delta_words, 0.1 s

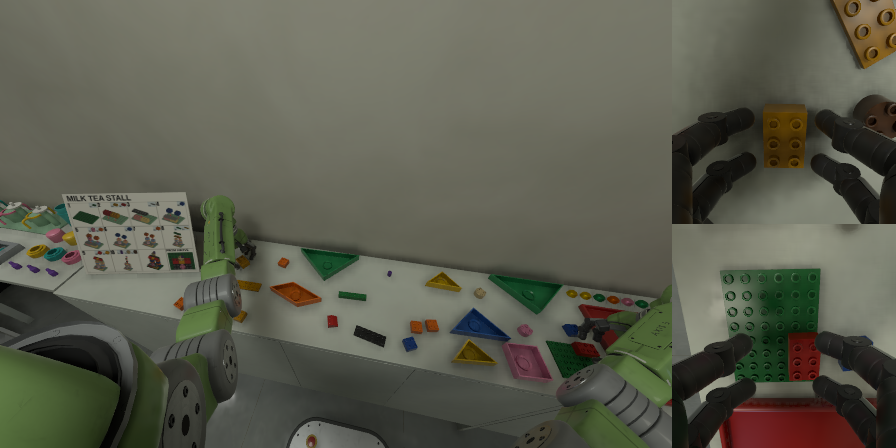R 692 656 201, 1 100 1, 15 -1 99, 43, tips 18 -29 147, 18 30 147, -18 29 147, -18 -30 146. L -363 707 534, 0 100 0, -69 0 -73, 42, tips 18 29 147, 18 -29 147, -18 -29 147, -18 29 147. Base. Camera 734, 0 70 72, 100 0 0

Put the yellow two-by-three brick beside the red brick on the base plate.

R right 0 open 1t500501499i500500499m500500500r500500500 L left 1 down 5 tipaway 0 close 1t500500500i500500500m500500500r500500500 B500500500
